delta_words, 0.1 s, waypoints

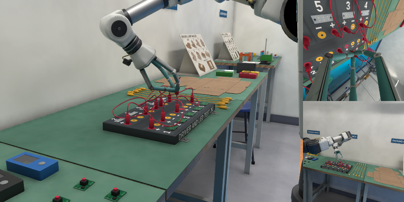R 81 201 961, 64 70 31, 64 -71 28, 2, tips 0 -3 197, 9 3 198, -9 3 198. Base. Camera 1102, 0 25 97, 100 -1 0

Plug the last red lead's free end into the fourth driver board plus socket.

R right 4 down 26 near 2 tipaway 1 cw 1 tipright 2 close 2t500503499i488496496m511496496 B500500500
